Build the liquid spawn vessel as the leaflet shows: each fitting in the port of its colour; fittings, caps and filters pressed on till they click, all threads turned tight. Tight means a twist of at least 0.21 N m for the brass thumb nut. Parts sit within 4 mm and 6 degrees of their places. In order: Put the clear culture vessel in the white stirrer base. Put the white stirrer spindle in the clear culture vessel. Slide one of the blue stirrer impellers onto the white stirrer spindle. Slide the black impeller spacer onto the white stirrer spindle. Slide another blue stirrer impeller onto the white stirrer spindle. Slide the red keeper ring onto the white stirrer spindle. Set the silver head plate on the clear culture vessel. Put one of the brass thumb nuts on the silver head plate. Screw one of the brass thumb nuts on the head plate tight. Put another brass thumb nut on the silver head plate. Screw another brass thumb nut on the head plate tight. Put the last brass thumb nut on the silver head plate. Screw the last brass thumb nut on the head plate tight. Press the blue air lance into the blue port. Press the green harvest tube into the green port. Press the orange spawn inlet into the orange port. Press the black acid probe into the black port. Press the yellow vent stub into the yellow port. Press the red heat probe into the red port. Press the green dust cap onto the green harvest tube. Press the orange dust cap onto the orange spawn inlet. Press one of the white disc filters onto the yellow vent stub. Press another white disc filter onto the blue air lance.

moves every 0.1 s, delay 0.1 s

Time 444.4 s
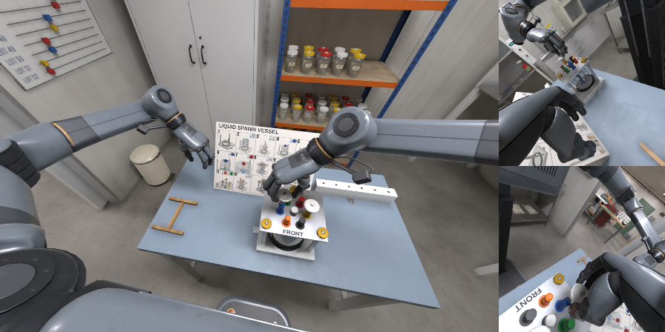C549 R525603314500600501400500491033t518521623i526570624m506571624r486543557e616530269 L455614356500600500409500541048t517485623i527421625m506421625r487460567e394557296 E510548

R500513500
R500510500
R500507500501500500500t502526493
R500504499
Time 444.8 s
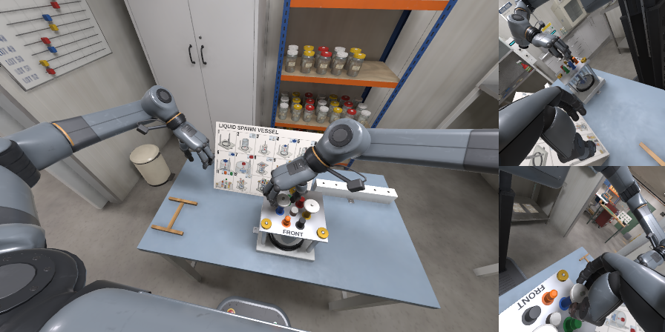C549 R526607314500600502400500491033t518521623i526570624m506571624r486543557e615532270 L455614356500600500409500541048t517485623i527421625m506421625r487460567e394557295 E510548

hold
hold
hold
R500500500500499500500t501513497i500494499m500493498
R500500500500498500500t501500500i500499500m500499500
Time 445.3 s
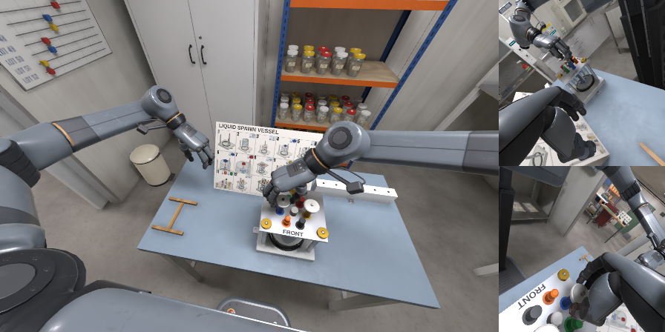C549 R526608314500600502400500490034t517520623i526571624m506571624r486543557e616532270 L455614356500600500409500541048t517485623i527421625m506421625r487460567e394557296 E510548

Rt500499500i500501500m500501500
Rt500499500i500502500m500502500
Rt500499500i500502500m500502500
Rt500498500i500503500m500503500
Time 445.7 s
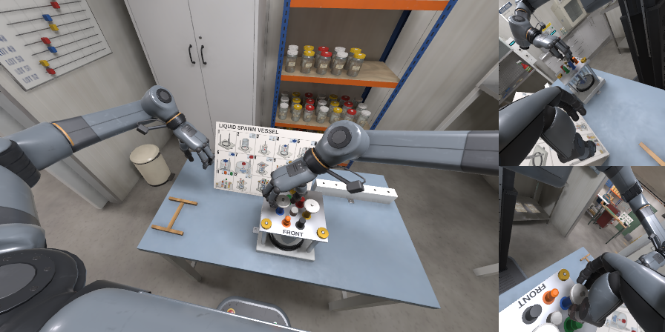C549 R525608314500600502401500489039t517518623i526573624m506574625r486543557e615533270 L455614356500600500409500541048t517485623i527421625m506421625r487460567e394557295 E510548

Rt500495500i501506500m500505500r500499504
R500499500t500496500r500499505
R500495500500501500500t499498500m500503500r500499505
R500491500500502500500r500499505
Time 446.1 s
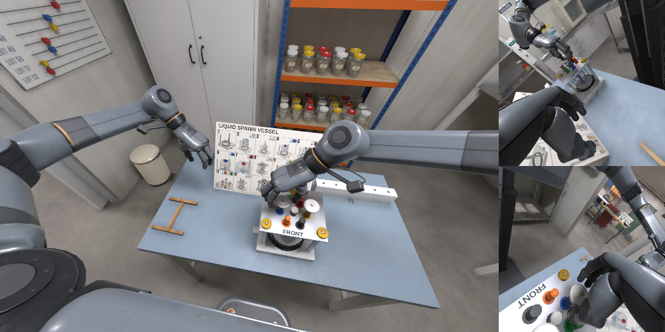C549 R525607314500600502401500490048t517514624i526579624m506579625r487542561e616532270 L455614356500600500409500541048t517485623i527421625m506421625r487460567e394557295 E510548

R500489500499502500500r500499505
R501490501498501500500
R501494501
hold
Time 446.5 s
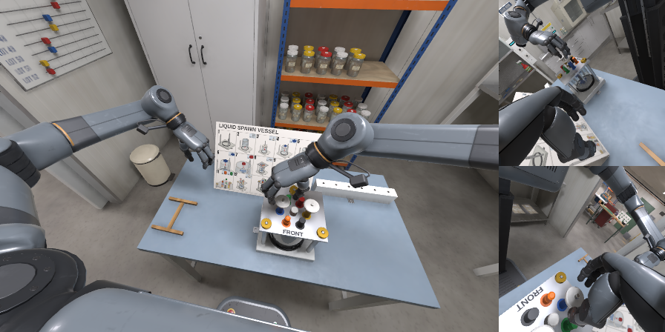C549 R526603314500600500400500492048t517514624i526579624m506579625r487541566e616531269 L455614356500600500409500541048t517485623i527421625m506421625r487460567e394557296 E510548

hold
R500500500
Rt500503500i500497500m500497500
Rt500509500i499492500m500491500
Rt500512500i499488500m500488500
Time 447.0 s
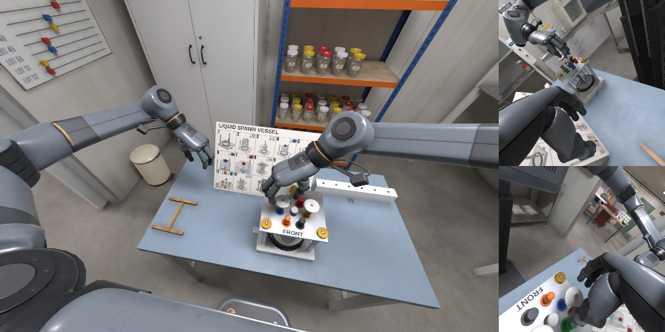C549 R526603314500600500400500492042t517517624i526576625m506575625r487541566e616531269 L455614356500600500409500541048t517485623i527421625m506421625r487460567e394557296 E510548

Rt500511500i499488500m500488500
Rt500510500i499490500m500494500
Rt500503500i500495500m500494500
Rt500503500i500497500
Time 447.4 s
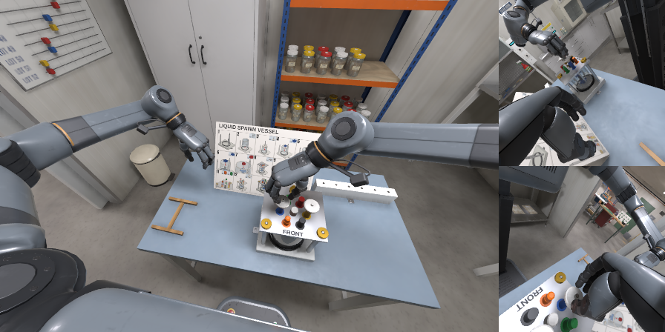C549 R526603314500600500400500492018t517529624i525563625m506564625r487541566e616531269 L455614356500600500409500541048t517485623i527421625m506421625r487460567e394557296 E510548

Rt501502499m500498499
Rt501513496i499493498m500494497r500500498
Rt500501500i500499500m500499500r500499500
Rt501507498i500496499m500496499r500500499
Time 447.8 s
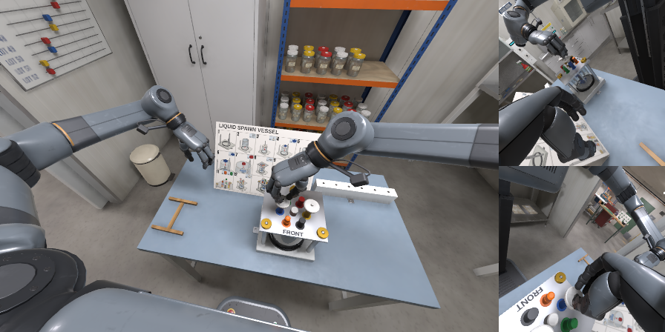C549 R526603314500600500400500492007t517535622i525559624m506559624r487540566e616531269 L455614356500600500409500541048t517485623i527421625m506421625r487460567e394557296 E510548

Rt501512496i500494498m500494498r500500497
Rt500497502i500503501m500502501r500500501
Rt499492503
hold
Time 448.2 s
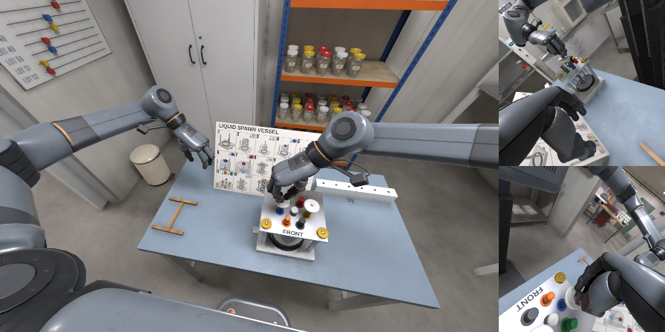C549 R526603314500600500400500492007t517536623i525560624m506559624r487540566e616531269 L455614356500600500409500541048t517485623i527421625m506421625r487460567e394557296 E510548

hold
Rt500499500m500501500
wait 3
R500501500
R500504500
